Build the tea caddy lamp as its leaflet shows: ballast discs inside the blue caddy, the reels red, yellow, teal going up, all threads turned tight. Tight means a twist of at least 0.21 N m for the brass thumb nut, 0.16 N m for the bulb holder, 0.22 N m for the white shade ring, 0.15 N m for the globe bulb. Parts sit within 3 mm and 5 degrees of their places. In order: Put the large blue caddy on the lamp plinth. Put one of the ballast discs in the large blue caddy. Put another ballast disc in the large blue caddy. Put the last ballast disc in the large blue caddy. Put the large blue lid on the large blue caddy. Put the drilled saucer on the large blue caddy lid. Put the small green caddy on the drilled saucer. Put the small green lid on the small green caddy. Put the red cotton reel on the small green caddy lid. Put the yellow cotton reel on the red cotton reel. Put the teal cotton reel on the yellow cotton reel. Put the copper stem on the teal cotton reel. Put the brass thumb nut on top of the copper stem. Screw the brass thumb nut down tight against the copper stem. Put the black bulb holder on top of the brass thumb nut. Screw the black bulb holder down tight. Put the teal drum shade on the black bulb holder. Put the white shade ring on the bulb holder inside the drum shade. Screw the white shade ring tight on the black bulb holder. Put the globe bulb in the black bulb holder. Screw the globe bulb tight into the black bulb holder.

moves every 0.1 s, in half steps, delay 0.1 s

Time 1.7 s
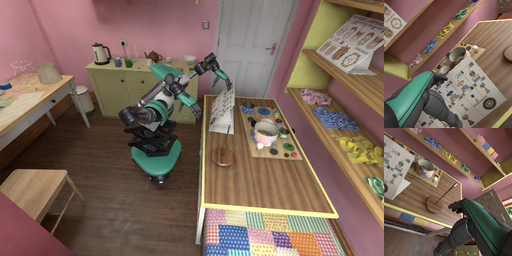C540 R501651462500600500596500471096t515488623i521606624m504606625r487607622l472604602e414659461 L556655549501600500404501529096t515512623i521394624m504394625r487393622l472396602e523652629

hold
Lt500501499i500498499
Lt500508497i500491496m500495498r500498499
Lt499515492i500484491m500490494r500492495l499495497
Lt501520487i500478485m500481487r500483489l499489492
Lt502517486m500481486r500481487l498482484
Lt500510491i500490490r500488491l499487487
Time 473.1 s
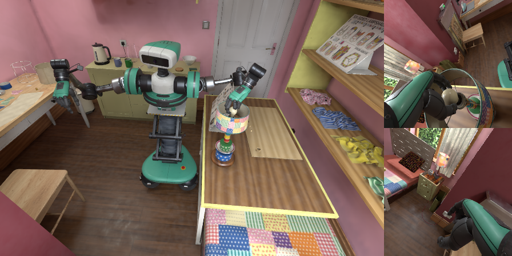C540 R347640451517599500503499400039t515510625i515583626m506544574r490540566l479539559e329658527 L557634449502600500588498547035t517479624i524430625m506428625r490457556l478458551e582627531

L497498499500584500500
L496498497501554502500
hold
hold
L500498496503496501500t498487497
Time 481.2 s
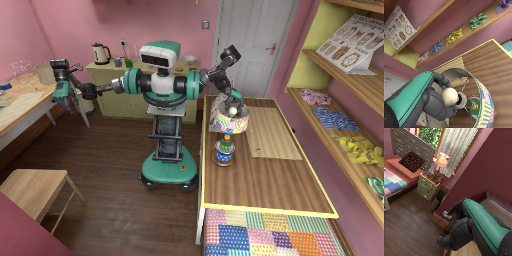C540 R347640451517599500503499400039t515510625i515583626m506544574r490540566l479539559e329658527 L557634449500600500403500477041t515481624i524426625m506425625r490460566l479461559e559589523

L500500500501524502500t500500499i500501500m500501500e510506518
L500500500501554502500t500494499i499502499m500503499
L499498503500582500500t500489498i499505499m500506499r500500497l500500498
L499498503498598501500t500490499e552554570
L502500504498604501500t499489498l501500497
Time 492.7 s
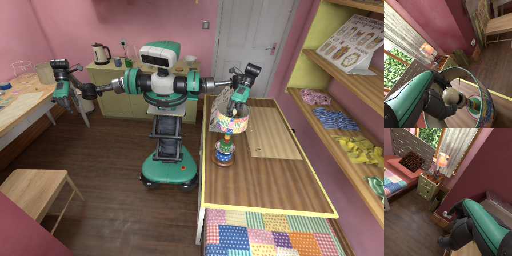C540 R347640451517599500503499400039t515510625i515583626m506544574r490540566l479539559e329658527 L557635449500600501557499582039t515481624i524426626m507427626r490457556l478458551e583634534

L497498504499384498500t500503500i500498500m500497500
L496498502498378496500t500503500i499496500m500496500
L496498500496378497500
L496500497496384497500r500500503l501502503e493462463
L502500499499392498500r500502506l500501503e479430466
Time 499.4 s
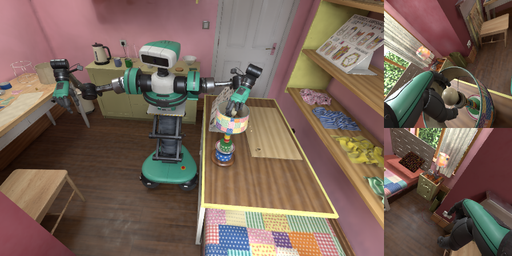C540 R347640451517599500503499400039t515510625i515583626m506544574r490540566l479539559e329658527 L557636449500600500567500574055t515489624i523418626m506419625r490459561l478460555e583635532

R501486502e499488503 L501486502498500501500r500500502l500500502e499486507
R500472504e501472506 L501472502r500500502l500500502e500470509
R500456504498500501500e501456511 L500456504r500500502e501456506
R500446504e501442513 L500446504r500500502e501456497
R501442502e498436513 L499444503l501500501e501464486
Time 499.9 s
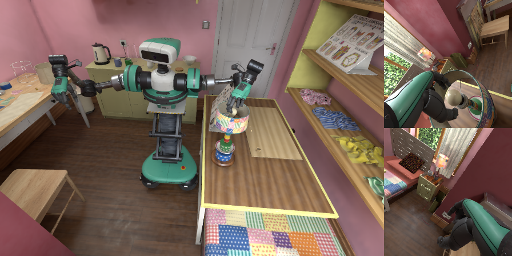C540 R347633452517599499503499400039t515510625i515583626m506544574r490540566l479539559e329652529 L557629449500600499567501574056t515489624i523418626m506418625r490459564l478461559e583631533

R500446500e499440510 L499448498e501466486
R501454497e500448509 L501454497r500501501e500466491
R499462498e502456508 L501460497e500462500
R500456500e501452506 L500456500e500462496
R500454500e503450505 L498454501e500462496
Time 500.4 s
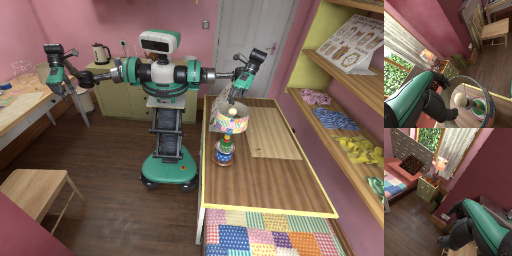C540 R347621452517599499503499400039t515510625i515583626m506544574r490540566l479539559e329638531 L557617449499600499567501574056t515489624i523418626m506418625r490460566l479461560e584622530

R500454500e502450504 L500456500e500462496
R501456497e502452504 L501456497e499462494
R501456497e502452504 L501456497e499460494
R501454497e503452501 L499454498e499460494
R499458498e503456501 L499458498e499462494
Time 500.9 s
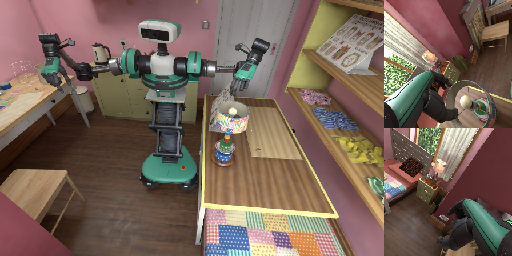C540 R347610452517599499503499400039t515510625i515583626m506544574r490540566l479539559e329625532 L557606449499600500567501574056t515489624i523418626m506418625r490460566l479461560e583612529

R499460498e503458501 L499460498e498462496
R499470498502500499500e503462505 L499470498e500456509
R501484497e502476504 L501482497e500468509
hold
hold
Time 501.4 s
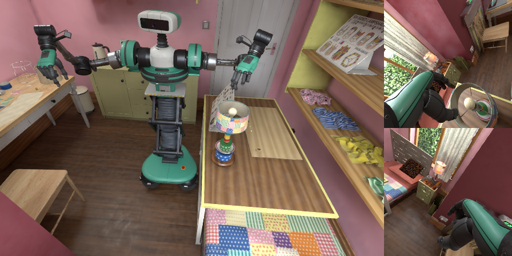C540 R347602451517599500503499400039t515510625i515583626m506544574r490540566l479539559e330615533 L557598449500600499567501574056t515489624i523418626m506418625r490460566l479461560e583602529

hold
hold
hold
L499498503
hold
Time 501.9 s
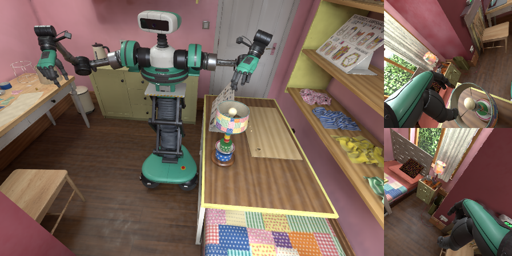C540 R347603451517599500503500400039t515510625i515583626m506544574r490540566l479539559e330616533 L557599448500600499567501574056t515489624i523418626m506418625r490460566l479461560e583602529

hold
hold
hold
hold
hold
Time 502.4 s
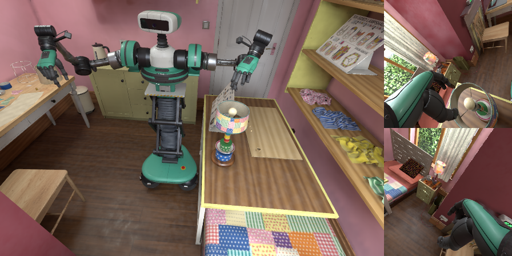C540 R347603451517599500503500400039t515510625i515583626m506544574r490540566l479539559e330616533 L557599449500600499567501574056t515489624i523418626m506418625r490460566l479461560e583602529

hold
hold
hold
hold
hold
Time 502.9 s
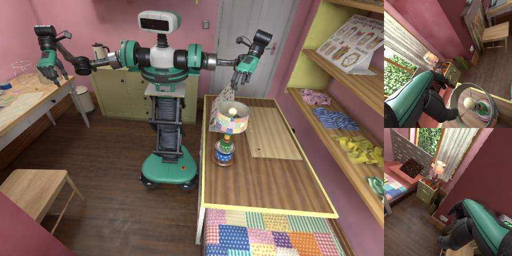C540 R347603451517599500503500400039t515510625i515583626m506544574r490540566l479539559e330616533 L557598449500600499567501574056t515489624i523418626m506418625r490460566l479461560e583602529

done
